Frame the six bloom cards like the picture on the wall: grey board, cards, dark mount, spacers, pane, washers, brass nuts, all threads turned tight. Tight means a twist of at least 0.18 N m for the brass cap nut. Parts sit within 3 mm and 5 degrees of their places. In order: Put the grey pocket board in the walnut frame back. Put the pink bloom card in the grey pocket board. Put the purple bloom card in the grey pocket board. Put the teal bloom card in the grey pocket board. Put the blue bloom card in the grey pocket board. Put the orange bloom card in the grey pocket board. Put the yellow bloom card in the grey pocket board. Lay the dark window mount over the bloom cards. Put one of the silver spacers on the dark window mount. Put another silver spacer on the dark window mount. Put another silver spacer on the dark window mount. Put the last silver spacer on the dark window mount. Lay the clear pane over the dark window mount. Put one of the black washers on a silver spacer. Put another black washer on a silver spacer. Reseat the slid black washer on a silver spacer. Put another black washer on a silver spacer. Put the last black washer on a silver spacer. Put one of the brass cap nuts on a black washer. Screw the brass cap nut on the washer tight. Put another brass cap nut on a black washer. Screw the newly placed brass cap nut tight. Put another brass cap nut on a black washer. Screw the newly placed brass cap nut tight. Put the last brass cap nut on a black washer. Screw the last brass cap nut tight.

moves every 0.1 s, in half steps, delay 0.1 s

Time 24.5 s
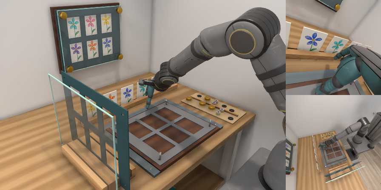C527 R507612462471595511501489599054t513494604i513584605m505537562e559526376

R531498584516544542500
R541498583517542543500
R550498582519540547500
R559496581520538548500
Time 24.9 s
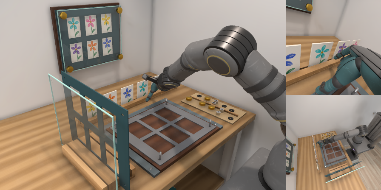C527 R512612478453583530532484593054t513494604i513584605m505537562e546538373

R571496581520536548500
R579494578520534548500e461582517
R589492576522534550500e473576528
R594490576520532551500e484568538
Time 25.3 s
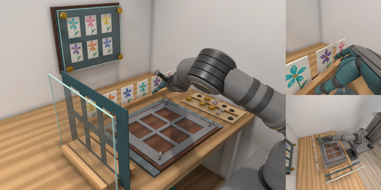C527 R522611489442566547551486585054t513494604i513584605m505537562e540548375

R602486578518532552500
R598484578516530549500
R571492576512526539500
R536500570508518528500
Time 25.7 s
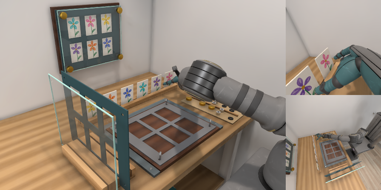C527 R538607504435541564569497572054t513494604i513584605m505537562e540558385

R505508553
R490510537501506506500
R489506521
hold
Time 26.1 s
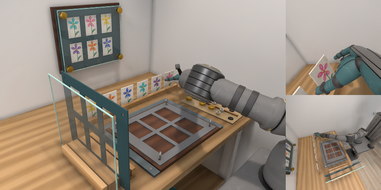C527 R539608511436536568573500569054t513494604i513584605m505537562e541562390

hold
hold
R500500500
hold
hold
R499500498
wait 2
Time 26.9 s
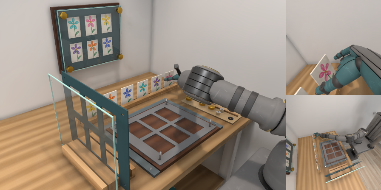C527 R538609512436536568573500568054t513494604i513584605m505537562e541563390

hold
R501500502
R497504507
R491508512
R486510516
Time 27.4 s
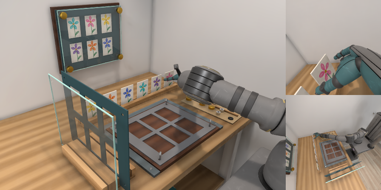C527 R538609512436536568573500568054t513494604i513584605m505537562e541563390

R484510517
R490506514
hold
hold
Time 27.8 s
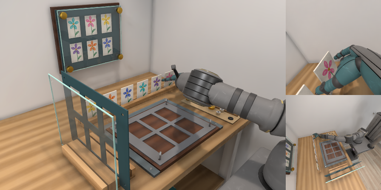C527 R535611515436536568573500568054t513494604i513584605m505537562e542566392

hold
hold
Rt499506500i500494500
hold
Rt500505500i500494500
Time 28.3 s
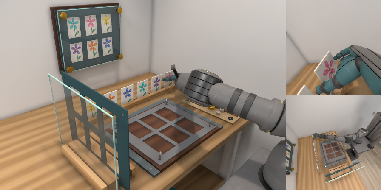C527 R535610515436536568573500568047t513498604i513579605m505537562e542566392

Rt500505500i500494500
Rt500506500i500494500
R500496500i500494500
R500478500t500503500i500496500
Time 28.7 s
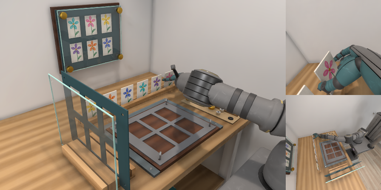C527 R535610515436536568573500568041t513502604i513575605m505537562e542566392

R499456498499500498500t500507501i500492501m500500498
R497442488494502494500t501512500i501488500m500500497
R497438472488506488500
R493444450480510479500t501512500m500500497
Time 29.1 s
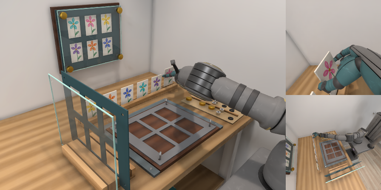C527 R535604514437538568573500568040t513502604i513574605m505537560e543561391

R486452431472512470500
R476464416466508464500m500500497
R469474408461504460500
R462484404459500460500e529424452
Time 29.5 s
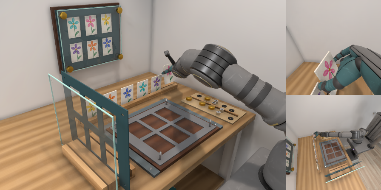C527 R532597501450560563577497564040t513502604i513574605m505537557e544544381

R455492401458496458500m500500498e531434459
R450502399458492458500
R446510397456488459500
R442518395454488460500m500500498
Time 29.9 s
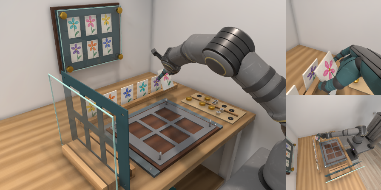C527 R526597486463580547574495567040t513502604i513574605m505537555e548536376

R443524392454488460500
R444530391454490460500
R448536389454492463500m500501499
R453538390453496466500
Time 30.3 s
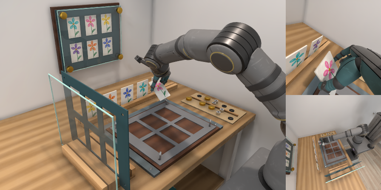C527 R518602468481595524569496572040t513502604i513574605m505537553e549534373

R461540390452500468500
R468540391451506469500
R474542394451510474500
R484544416460510480500
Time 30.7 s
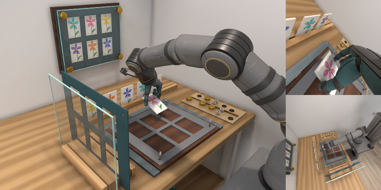C527 R511609447501600495570503572041t513502604i513574605m505538553e545538373

R491546444474508488500
R497536472484504493500
hold
hold
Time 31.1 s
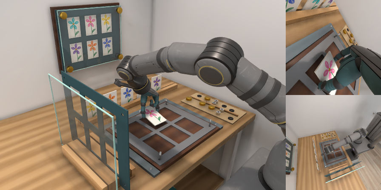C527 R510615439506598482572508569041t513502604i513574605m505538553e543542375

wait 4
R502498503
hold
hold
hold
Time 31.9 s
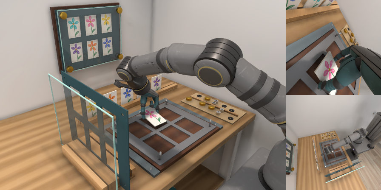C527 R510615439506598482572508569041t513502604i513574605m505538553e543542375

hold
R504506502499500498500
R504514502495500496500
R507514503
R507512500
R507506500
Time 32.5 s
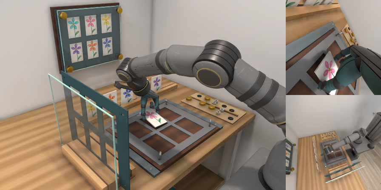C527 R511617439508598480572508569041t513502604i513574605m505538553e543544376

R506506499
hold
hold
hold
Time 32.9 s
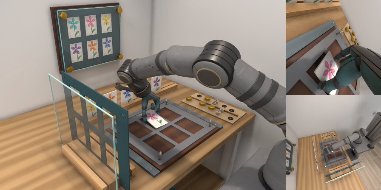C527 R512618439508598480572508568041t513502604i513574605m505538553e543544376

hold
Rt500506500i500495500
Rt499500500i499500500
Rt500499500i500501500
Rt500498500i500501500
Rt500498500i500502500
Rt500498500i500503500
Rt500496500i500506500m500499503
